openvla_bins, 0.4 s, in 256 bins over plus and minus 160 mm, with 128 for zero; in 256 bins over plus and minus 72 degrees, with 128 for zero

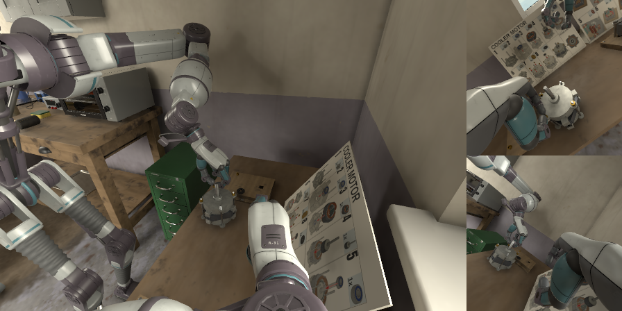R 62 164 439, 11 42 90, 7 -91 41, 19, tips 24 31 133, 25 86 135, 8 54 93. L -60 102 728, 4 86 52, -90 -19 39, 0, tips 24 -46 133, 27 -70 136, 9 -55 81. Base. Camera 535, -4 -86 -51

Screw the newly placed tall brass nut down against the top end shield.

128 128 128 128 128 128 41 128 128 128 128 128 128 128 128 128 129 127 127 129 148 139 0 127 135 131 127 121 131 128 129 130 128 128 128
